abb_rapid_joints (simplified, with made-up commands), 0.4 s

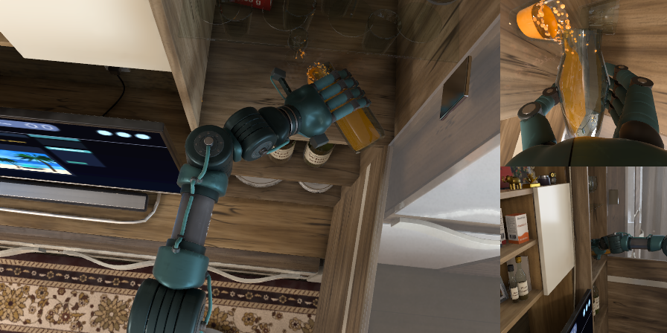R joints -39 34 67 44 18 10, 759 317 83, 89 -13 -44, 43 -9 90, 64, tips 0 -44 144, 35 34 147, 12 39 146, -12 39 147, -35 38 147. Camera 352 113 1052, 17 21 -96, 78 -62 0
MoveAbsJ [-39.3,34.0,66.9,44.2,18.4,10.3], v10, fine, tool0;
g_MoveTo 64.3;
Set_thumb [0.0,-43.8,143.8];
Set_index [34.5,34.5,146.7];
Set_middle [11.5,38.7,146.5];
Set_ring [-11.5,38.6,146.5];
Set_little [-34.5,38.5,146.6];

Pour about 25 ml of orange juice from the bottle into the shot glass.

MoveAbsJ [-38.6,33.2,68.9,42.0,17.3,14.0], v30, fine, tool0;
g_MoveTo 49.6;
Set_thumb [0.0,-15.0,137.9];
Set_index [34.5,20.4,144.5];
Set_middle [11.5,24.7,144.4];
Set_ring [-11.5,24.6,144.4];
Set_little [-34.5,24.6,144.4];
